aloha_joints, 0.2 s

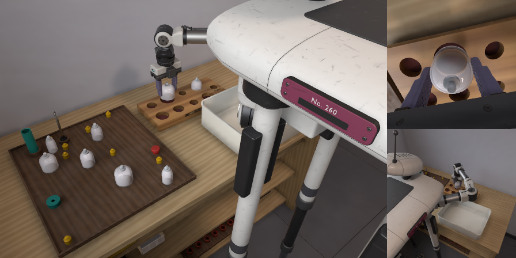R joints 56 94 -90 106 93 -89 50, 731 -28 839, 1 0 -100, 0 -100 0, 57. Torso joints 564. Base. Camera -169 538 1528, 60 -47 -64, -61 -79 1
[0.980, 1.633, -1.570, 1.848, 1.624, -1.553, 0.870, 0.52, 0.564, 0.000, 0.000, 0.000]

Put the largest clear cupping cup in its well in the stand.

[0.978, 1.630, -1.573, 1.847, 1.621, -1.551, 0.871, 0.41, 0.564, 0.000, 0.000, 0.000]
